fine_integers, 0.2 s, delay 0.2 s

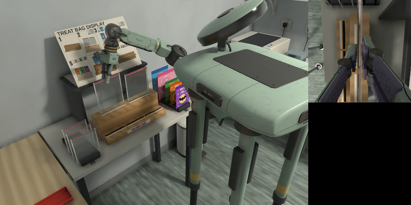R 607 342 312, -7 32 -94, 98 21 0, 7. Base. Camera -517 619 862, 77 -37 -53, -46 -88 -6
60742,34187,31227,-17962,-22303,-3022,713,0,0,0

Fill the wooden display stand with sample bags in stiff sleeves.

60820,33779,29303,-17876,-22231,-3132,31,1,-2,0
